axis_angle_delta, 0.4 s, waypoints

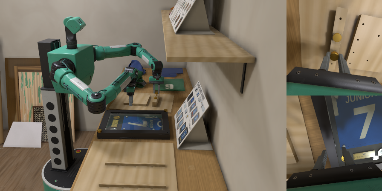R 503 -123 115, -1 0 -100, 14 -99 0, 44. L 625 201 80, 0 0 -100, -100 -2 0, 24. Base. Camera 926 -1792 831, -19 91 -36, 98 20 -1

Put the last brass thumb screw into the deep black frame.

right position: 1.5 3.2 -0.2; rotation: 0.34 -0.72 -0.60 0.8
left position: -0.8 0.5 3.3; rotation: 0.02 0.00 1.00 2.0; gripper: 0.0
base: 0.0 0.0 0.0
